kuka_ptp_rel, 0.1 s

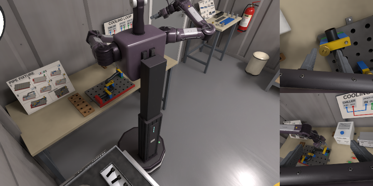R joints 87 125 -59 123 -50 50 -78, 375 -381 566, 62 61 -50, 51 -79 -33, 110. L joints 86 -8 -119 61 -63 10 -124, 499 -61 134, 0 0 -100, -96 27 0, 44. Torso joints 932. Base. Camera -759 553 1126, 58 -41 -70, -57 -82 0

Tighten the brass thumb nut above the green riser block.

L: PTP_REL {A1 2.41, A2 1.55, A3 2.03, A4 4.36, A5 -1.90, A6 -0.15, A7 2.07}
